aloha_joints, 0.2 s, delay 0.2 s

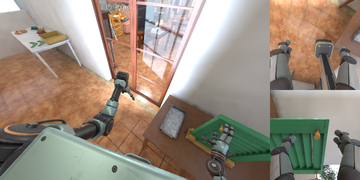R joints -33 28 104 -98 -34 125, 447 -451 380, 93 -36 0, 2 5 100, 107, tips 0 -63 146, 12 61 147, -12 61 147. L joints 25 0 83 0 -109 90, 545 237 332, 0 0 -100, 0 -100 0, 126, tips 0 75 145, 12 -74 147, -12 -74 147. Torso joints 937. Base. Head 17 50. Camera 127 21 980, 61 19 -77, 29 -96 0
[0.443, -0.001, 1.452, -0.002, -1.895, 1.571, 1.00, 0.000, 0.075, 0.145, 0.012, -0.074, 0.147, -0.012, -0.074, 0.147, -0.575, 0.485, 1.813, -1.716, -0.599, 2.187, 0.84, 0.000, -0.063, 0.146, 0.012, 0.061, 0.147, -0.012, 0.061, 0.147, 0.937, 0.000, 0.000, 0.000, 0.297, 0.871]

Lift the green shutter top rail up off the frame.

[0.445, -0.001, 1.449, -0.003, -1.894, 1.571, 1.00, 0.000, 0.075, 0.145, 0.012, -0.074, 0.147, -0.012, -0.074, 0.147, -0.653, 0.469, 1.862, -1.763, -0.633, 2.215, 0.64, 0.000, -0.053, 0.146, 0.012, 0.043, 0.146, -0.012, 0.041, 0.146, 0.937, 0.000, 0.000, 0.000, 0.296, 0.871]
